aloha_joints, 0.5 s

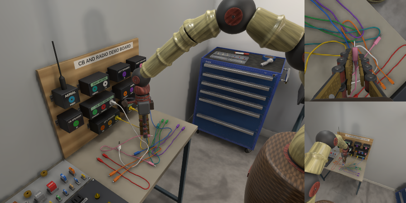R joints -15 38 21 76 7 51 142, 652 193 123, -12 6 -99, -74 66 13, 10. Torso joints 325. Camera 158 736 743, 55 -66 -52, -77 -64 1
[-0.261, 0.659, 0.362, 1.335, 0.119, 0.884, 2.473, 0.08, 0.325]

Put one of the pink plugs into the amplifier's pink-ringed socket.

[-0.331, 0.551, 0.301, 1.311, -0.015, 0.912, 2.158, 0.00, 0.325]
